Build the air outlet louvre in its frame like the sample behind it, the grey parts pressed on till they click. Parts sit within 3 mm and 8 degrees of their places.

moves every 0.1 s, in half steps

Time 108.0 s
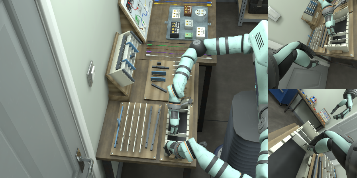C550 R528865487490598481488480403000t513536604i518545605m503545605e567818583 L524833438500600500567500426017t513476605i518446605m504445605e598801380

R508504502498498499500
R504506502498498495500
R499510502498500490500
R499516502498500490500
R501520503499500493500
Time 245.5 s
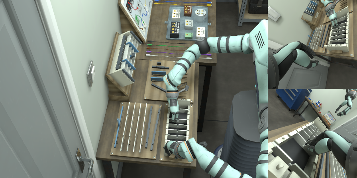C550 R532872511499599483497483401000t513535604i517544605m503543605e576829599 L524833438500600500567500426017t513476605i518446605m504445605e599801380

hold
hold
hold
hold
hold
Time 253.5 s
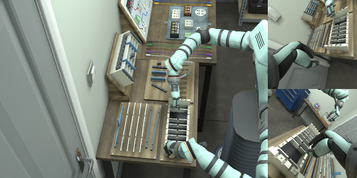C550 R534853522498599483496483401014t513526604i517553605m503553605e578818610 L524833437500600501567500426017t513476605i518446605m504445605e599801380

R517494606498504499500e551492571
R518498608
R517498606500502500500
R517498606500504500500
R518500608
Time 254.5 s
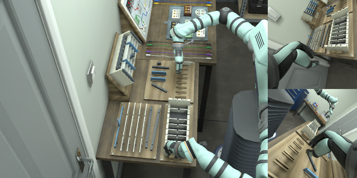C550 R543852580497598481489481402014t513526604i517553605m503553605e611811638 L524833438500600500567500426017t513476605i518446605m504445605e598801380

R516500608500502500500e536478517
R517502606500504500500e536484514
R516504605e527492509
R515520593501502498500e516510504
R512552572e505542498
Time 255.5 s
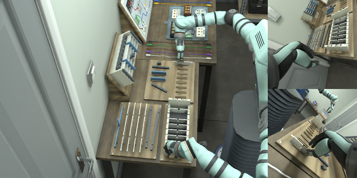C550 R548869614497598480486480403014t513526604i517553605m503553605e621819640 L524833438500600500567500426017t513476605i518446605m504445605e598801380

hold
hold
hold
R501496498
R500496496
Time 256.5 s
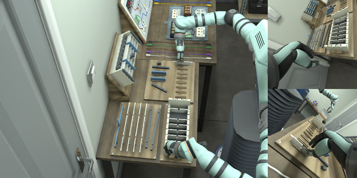C550 R548868614497598481486480403014t513526604i517553605m503553605e621819640 L524833438500600500567500426017t513476605i518446605m504445605e598801380

hold
hold
hold
hold
hold
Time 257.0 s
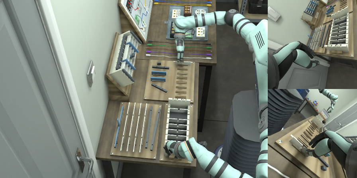C550 R548868614497598481486480403014t513526604i517553605m503553605e621819640 L524833438500600500567500426017t513476605i518446605m504445605e598801380

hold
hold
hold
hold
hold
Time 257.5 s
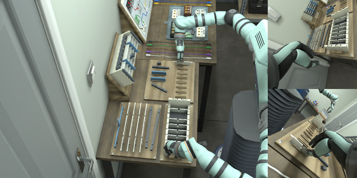C550 R548868614497598481486480403014t513526604i517553605m503553605e621819640 L524833438500600500567500426017t513476605i518446605m504445605e598801380

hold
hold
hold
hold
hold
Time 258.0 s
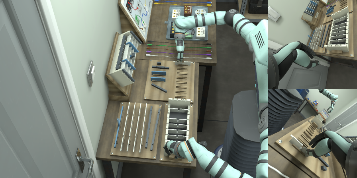C550 R548868614497598481486480403014t513526604i517553605m503553605e621819640 L524833438500600500567500426017t513476605i518446605m504445605e598801380

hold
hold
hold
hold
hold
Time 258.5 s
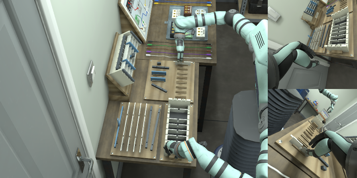C550 R548868614497598481486480403014t513526604i517553605m503553605e621819640 L524833438500600500567500426017t513476605i518446605m504445605e598801380

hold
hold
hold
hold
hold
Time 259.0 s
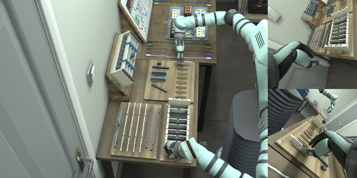C550 R548868614497598481486480403014t513526604i517553605m503553605e621819640 L524833438500600500567500426017t513476605i518446605m504445605e598801380

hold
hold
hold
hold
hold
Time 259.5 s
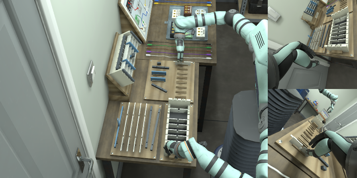C550 R548868614497598481486480403014t513526604i517553605m503553605e621819640 L524833438500600500567500426017t513476605i518446605m504445605e598801380

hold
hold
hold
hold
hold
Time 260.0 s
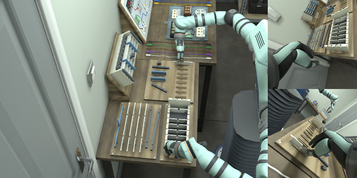C550 R548868614497598481486480403014t513526604i517553605m503553605e621819640 L524833438500600500567500426017t513476605i518446605m504445605e598801380

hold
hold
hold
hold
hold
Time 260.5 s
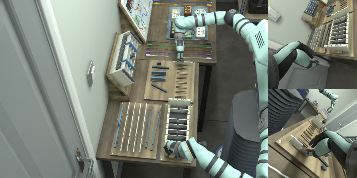C550 R548868614497598481486480403014t513526604i517553605m503553605e621819640 L524833438500600500567500426017t513476605i518446605m504445605e598801380

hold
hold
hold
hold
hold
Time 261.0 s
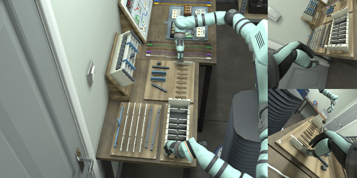C550 R548868614497598481486480403014t513526604i517553605m503553605e621819640 L524833438500600500567500426017t513476605i518446605m504445605e598801380

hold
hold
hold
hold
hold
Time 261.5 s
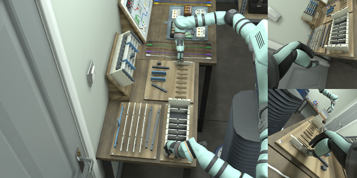C550 R548868614497598481486480403014t513526604i517553605m503553605e621819640 L524833438500600500567500426017t513476605i518446605m504445605e598801380

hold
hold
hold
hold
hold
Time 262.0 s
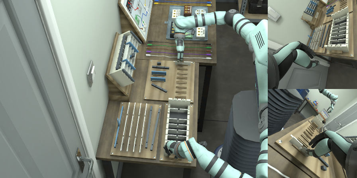C550 R548868614497598481486480403014t513526604i517553605m503553605e621819640 L524833438500600500567500426017t513476605i518446605m504445605e598801380

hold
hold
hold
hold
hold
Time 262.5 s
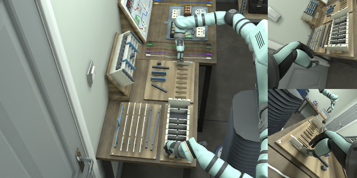C550 R548868614497598481486480403014t513526604i517553605m503553605e621819640 L524833438500600500567500426017t513476605i518446605m504445605e598801380

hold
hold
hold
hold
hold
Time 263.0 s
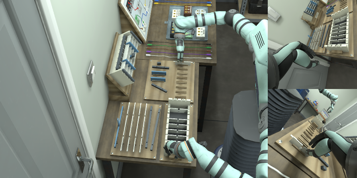C550 R548868614497598481486480403014t513526604i517553605m503553605e621819640 L524833438500600500567500426017t513476605i518446605m504445605e598801380

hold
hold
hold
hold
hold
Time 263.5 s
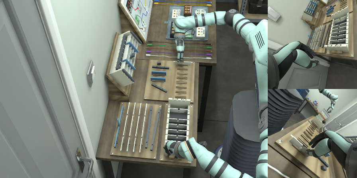C550 R548868614497598481486480403014t513526604i517553605m503553605e621819640 L524833438500600500567500426017t513476605i518446605m504445605e598801380

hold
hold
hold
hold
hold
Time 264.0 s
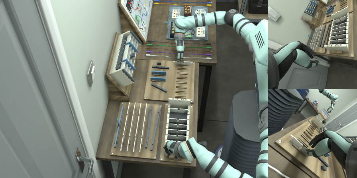C550 R548868614497598481486480403014t513526604i517553605m503553605e621819640 L524833438500600500567500426017t513476605i518446605m504445605e598801380

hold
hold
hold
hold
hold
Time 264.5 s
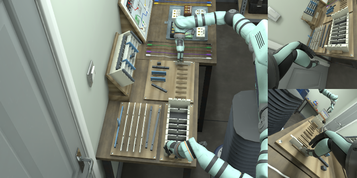C550 R548868614497598481486480403014t513526604i517553605m503553605e621819640 L524833438500600500567500426017t513476605i518446605m504445605e598801380

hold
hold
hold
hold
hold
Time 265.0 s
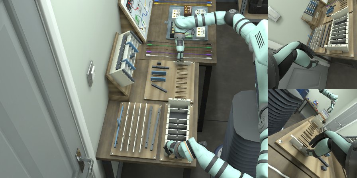C550 R548868614497598481486480403014t513526604i517553605m503553605e621819640 L524833438500600500567500426017t513476605i518446605m504445605e598801380

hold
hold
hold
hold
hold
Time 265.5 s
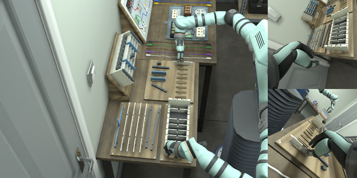C550 R548868614497598481486480403014t513526604i517553605m503553605e621819640 L524833438500600500567500426017t513476605i518446605m504445605e598801380

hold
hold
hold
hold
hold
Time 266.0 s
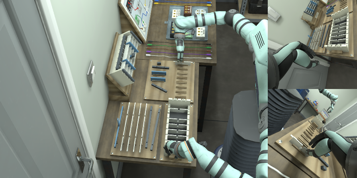C550 R548868614497598481486480403014t513526604i517553605m503553605e621819640 L524833438500600500567500426017t513476605i518446605m504445605e598801380

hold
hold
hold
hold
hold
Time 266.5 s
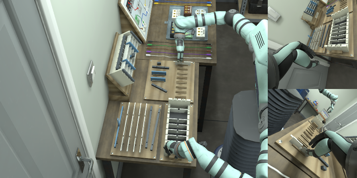C550 R548868614497598481486480403014t513526604i517553605m503553605e621819640 L524833438500600500567500426017t513476605i518446605m504445605e598801380

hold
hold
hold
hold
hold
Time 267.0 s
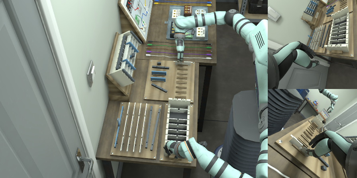C550 R548868614497598481486480403014t513526604i517553605m503553605e621819640 L524833438500600500567500426017t513476605i518446605m504445605e598801380

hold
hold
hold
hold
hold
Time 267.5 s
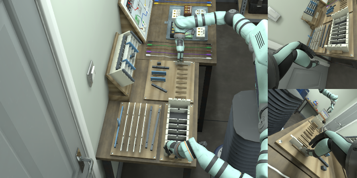C550 R548868614497598481486480403014t513526604i517553605m503553605e621819640 L524833438500600500567500426017t513476605i518446605m504445605e598801380

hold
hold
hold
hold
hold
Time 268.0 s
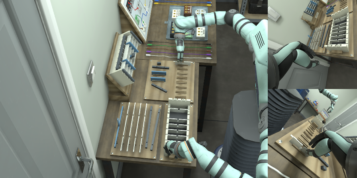C550 R548868614497598481486480403014t513526604i517553605m503553605e621819640 L524833438500600500567500426017t513476605i518446605m504445605e598801380

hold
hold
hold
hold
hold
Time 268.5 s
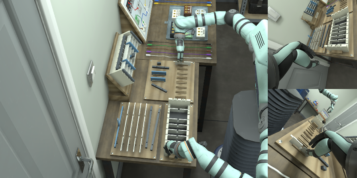C550 R548868614497598481486480403014t513526604i517553605m503553605e621819640 L524833438500600500567500426017t513476605i518446605m504445605e598801380

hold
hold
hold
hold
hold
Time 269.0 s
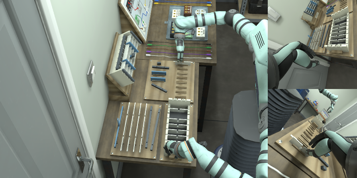C550 R548868614497598481486480403014t513526604i517553605m503553605e621819640 L524833438500600500567500426017t513476605i518446605m504445605e598801380

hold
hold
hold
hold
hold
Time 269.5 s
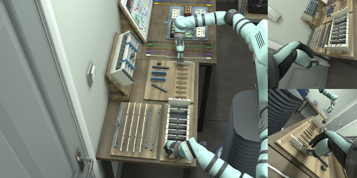C550 R548868614497598481486480403014t513526604i517553605m503553605e621819640 L524833438500600500567500426017t513476605i518446605m504445605e598801380

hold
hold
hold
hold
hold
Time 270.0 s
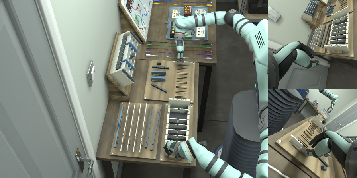C550 R548868614497598481486480403014t513526604i517553605m503553605e621819640 L524833438500600500567500426017t513476605i518446605m504445605e598801380

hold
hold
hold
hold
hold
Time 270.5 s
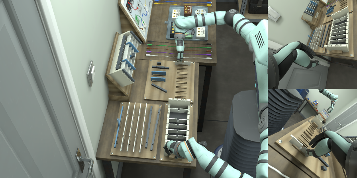C550 R548868614497598481486480403014t513526604i517553605m503553605e621819640 L524833438500600500567500426017t513476605i518446605m504445605e598801380

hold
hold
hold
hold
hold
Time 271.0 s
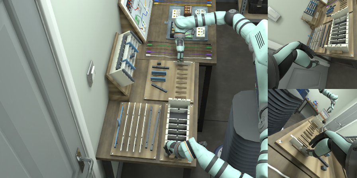C550 R548868614497598481486480403014t513526604i517553605m503553605e621819640 L524833438500600500567500426017t513476605i518446605m504445605e598801380

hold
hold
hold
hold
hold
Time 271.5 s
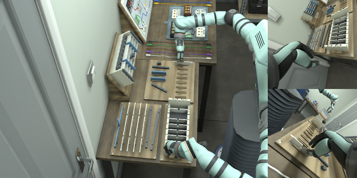C550 R548868614497598481486480403014t513526604i517553605m503553605e621819640 L524833438500600500567500426017t513476605i518446605m504445605e598801380

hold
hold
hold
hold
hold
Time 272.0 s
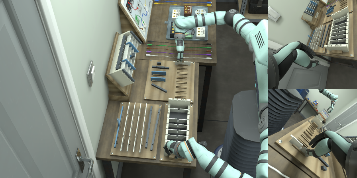C550 R548868614497598481486480403014t513526604i517553605m503553605e621819640 L524833438500600500567500426017t513476605i518446605m504445605e598801380

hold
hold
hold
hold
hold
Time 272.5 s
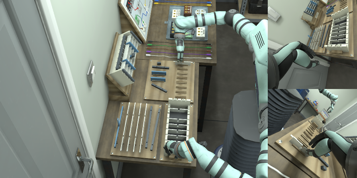C550 R548868614497598481486480403014t513526604i517553605m503553605e621819640 L524833438500600500567500426017t513476605i518446605m504445605e598801380

R502508501t500501500i500498500m500498500
R504518502t500503500i500495500m500496500
R502518501m500495500
R503514499t500503500i500495500m500495500
R503506499t500503500i500495500m500495500
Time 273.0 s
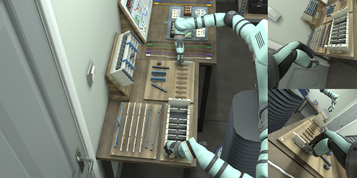C550 R548873614497598481486480403007t513528604i517548605m503548605e621821640 L524833438500600500567500426017t513476605i518446605m504445605e598801380

Ri500495500m500495500
Rt500503501i500495500m500495500
Rt500503501
Rt500504501i500498500m501500500
Rt501515494i499488495m501494497
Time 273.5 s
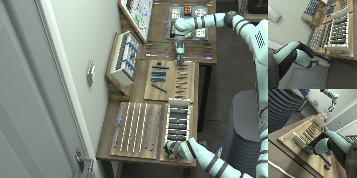C550 R548873614497598481486480403001t513531605i517544606m503544606e620821640 L524833438500600500567500426017t513476605i518446605m504445605e598801380

Rt504530483i498478488m501488493
R503494499t507539471i497471481m501483490
R503474499
R503448499t506539472i497471481m499484490
R501422498
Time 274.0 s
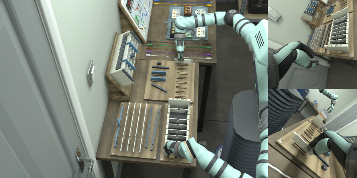C550 R548867614497598481486480403000t513533604i518542605m504542605e621818640 L524833438500600500567500426017t513476605i518446605m504445605e598801380

R502404492
R499410468
R494428438
R490460416
R488484401499500502500e475508492
